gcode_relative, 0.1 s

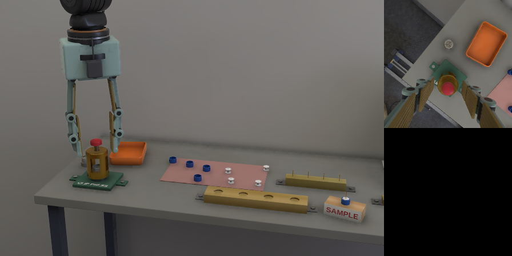R 811 -401 98, 0 0 -100, -85 -53 0, 68. Camera 331 643 544, 22 -91 -34, -97 -23 0

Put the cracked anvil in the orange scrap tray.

G91 G1 X4.0 Y-5.2 Z11.8 A-0.5 B-1.0 C3.3 S67.8
